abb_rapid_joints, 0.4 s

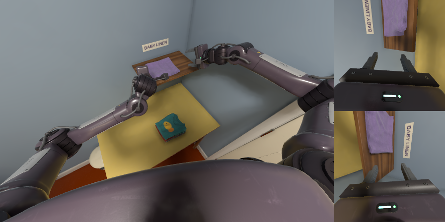R joints 77 61 -79 87 -27 1 -8, 717 -257 463, 77 43 -48, 41 24 88, 67. L joints 51 21 -71 106 40 -83 -56, 615 16 458, 88 4 -47, -47 -2 -88, 66. Torso joints 942. Base. Camera 127 -15 840, 54 -10 -83, -18 -98 0
T_ROB_R: MoveAbsJ [76.6,61.5,-78.9,87.2,-27.5,0.8,-8.0], vmax, fine, tool0;
T_ROB_R: g_MoveTo 66.7;
T_ROB_L: MoveAbsJ [50.8,21.4,-71.1,105.7,39.8,-82.5,-55.5], vmax, fine, tool0;
T_ROB_L: g_MoveTo 66.5;
Set_torso [942.0];
Set_base [0.0,0.0,0.0];

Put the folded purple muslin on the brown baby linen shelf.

T_ROB_R: MoveAbsJ [78.6,67.0,-76.8,94.4,-32.1,0.7,-5.4], vmax, fine, tool0;
T_ROB_R: g_MoveTo 81.8;
T_ROB_L: MoveAbsJ [34.0,24.6,-52.5,121.5,29.8,-79.3,-67.1], vmax, fine, tool0;
T_ROB_L: g_MoveTo 81.6;
Set_base [0.0,-0.1,0.0];
